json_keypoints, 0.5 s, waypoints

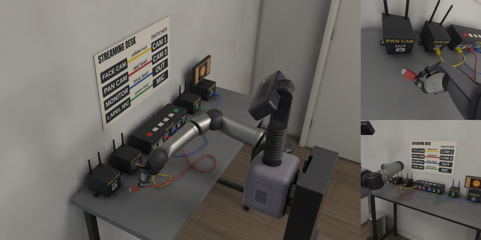R 518 156 67, 4 44 -90, 64 -70 -31, 0, tips 18 42 101, 17 56 106, 4 34 54, -8 32 49. Base. Camera -186 1049 1164, 42 -72 -56, -86 -51 0
{"arm": {"points": [512.6, 103.5, 174.6, 511.3, 163.2, 70.0, 524.0, 149.1, 63.7], "thumb": [18.2, 42.1, 101.1], "index": [17.2, 56.5, 106.0], "middle": [4.3, 33.5, 53.9], "ring": [-8.1, 31.9, 49.1]}, "base": [0.0, 0.0, 0.000]}

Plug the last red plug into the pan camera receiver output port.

{"arm": {"points": [528.8, 84.7, 150.2, 534.7, 174.4, 70.0, 540.5, 160.3, 57.1], "thumb": [18.5, 47.0, 98.7], "index": [17.1, 51.4, 104.9], "ring": [-8.2, 32.2, 49.2]}, "base": [0.0, -0.1, 0.000]}
